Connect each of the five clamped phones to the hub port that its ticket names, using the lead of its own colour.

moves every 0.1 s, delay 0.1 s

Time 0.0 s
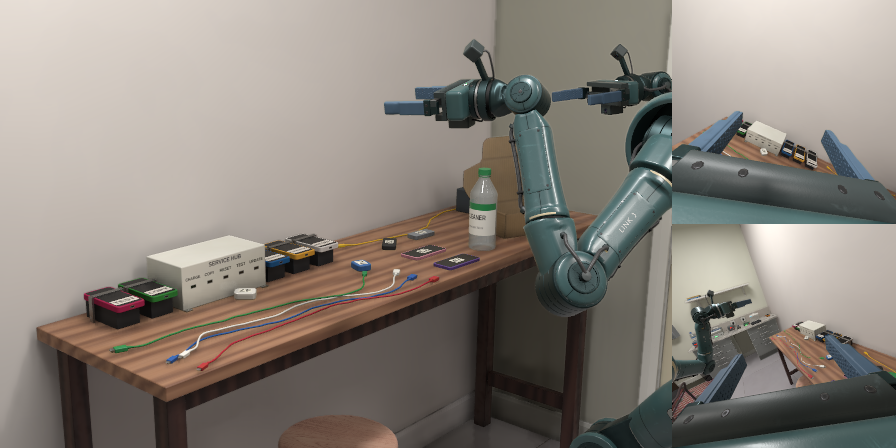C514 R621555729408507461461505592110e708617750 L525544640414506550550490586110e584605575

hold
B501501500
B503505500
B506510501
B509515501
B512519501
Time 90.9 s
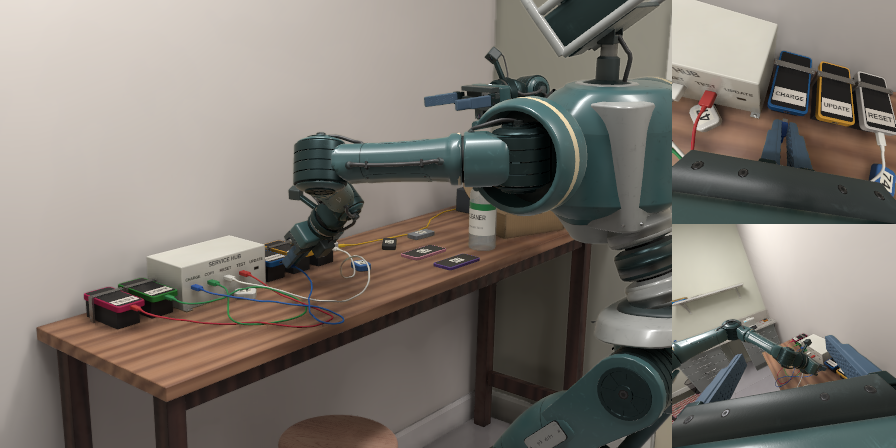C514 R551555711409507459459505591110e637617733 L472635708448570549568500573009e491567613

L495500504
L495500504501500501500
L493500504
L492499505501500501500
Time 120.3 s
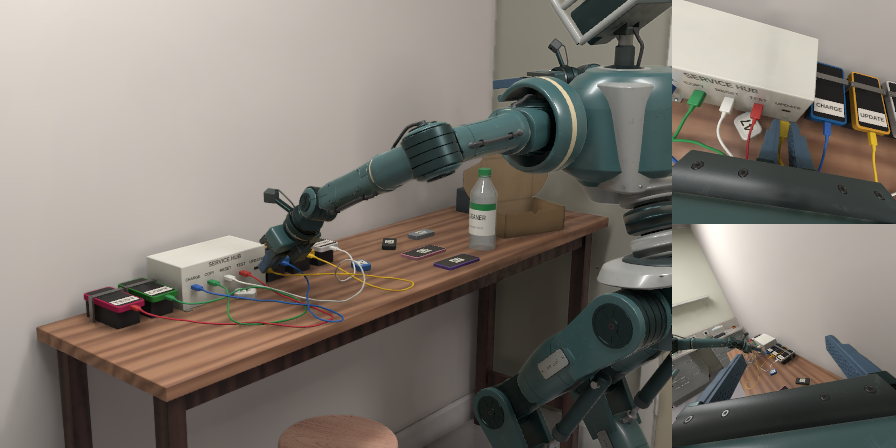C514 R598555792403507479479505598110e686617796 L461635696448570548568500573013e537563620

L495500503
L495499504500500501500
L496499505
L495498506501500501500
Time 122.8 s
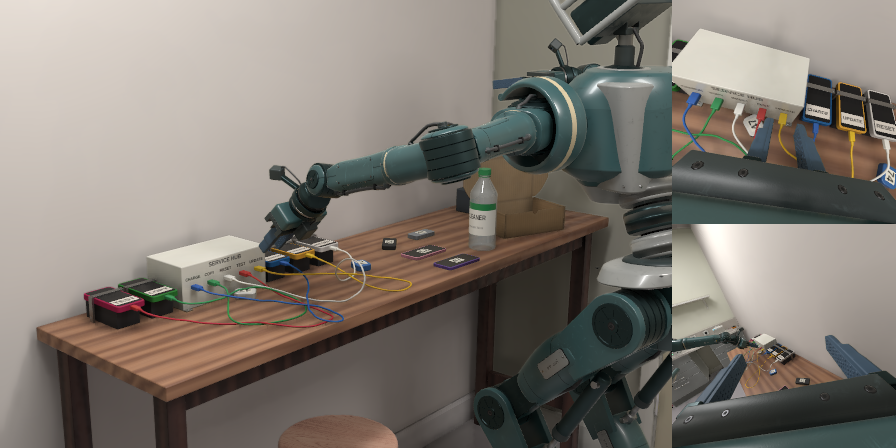C514 R598555792403507479479505598110e686617796 L465621691447570547567501574030e545563613

L531477472
L530480474
L526484477
L519489483
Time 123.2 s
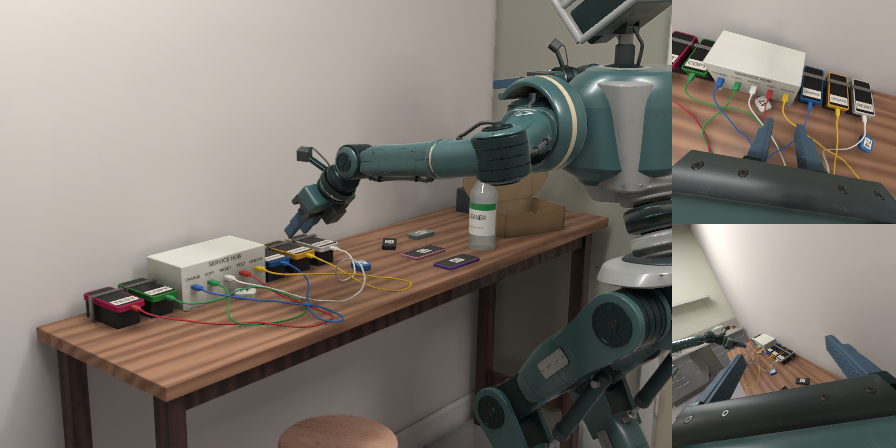C514 R598555792403507479479505598110e687617796 L479611679447570547567501574030e564561603

L513493488
L507497494e509503499
hold
hold
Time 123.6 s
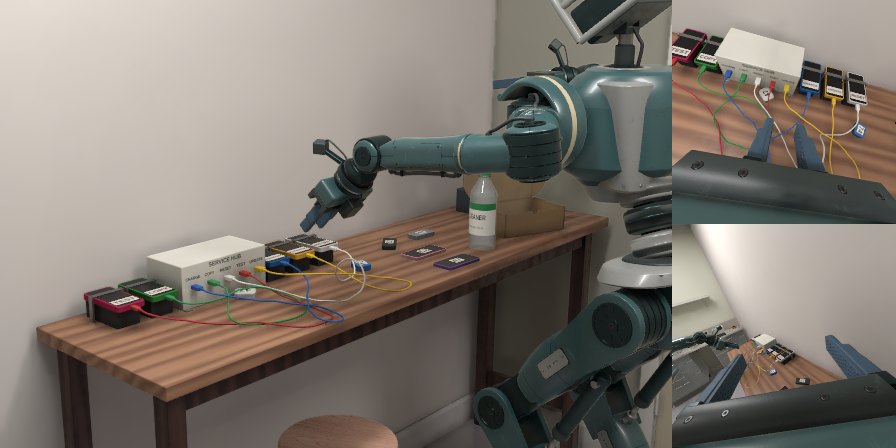C514 R598555792403507479479504598110e686617796 L485607673447570547567501574030e573561601

hold
hold
hold
hold
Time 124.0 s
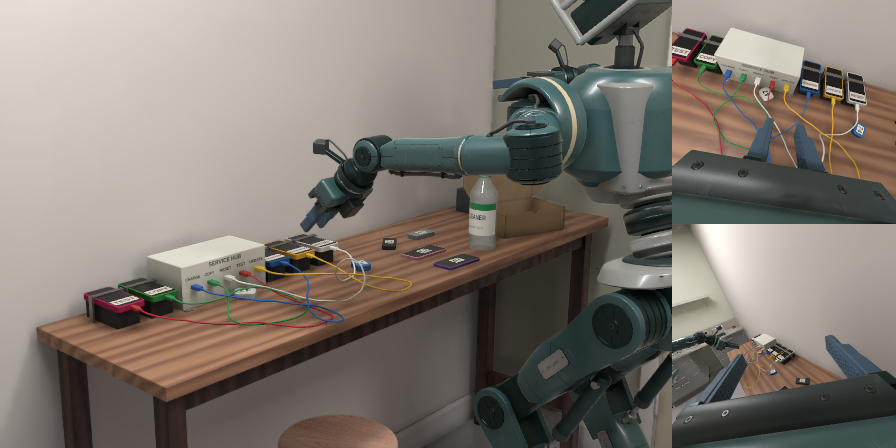C514 R598555792403507479479505598110e686617796 L485607673447570548567501574030e573561601

hold
hold
hold
hold
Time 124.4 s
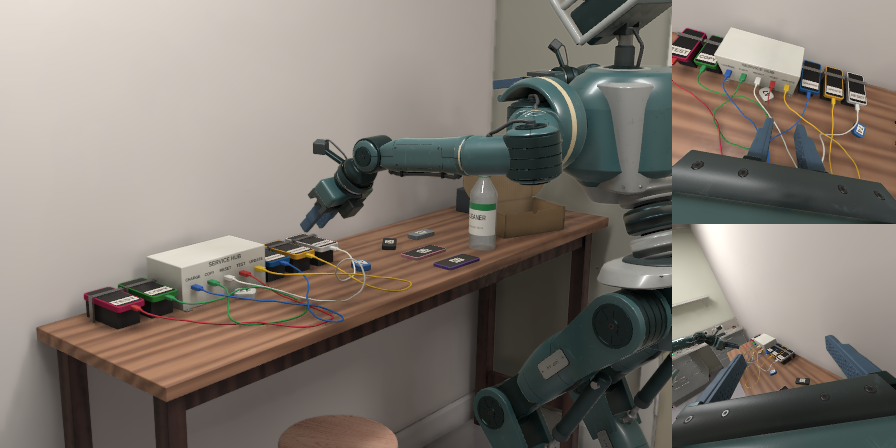C514 R598555792403507479479505598110e686617796 L485607673447570547567501574030e573561601

done
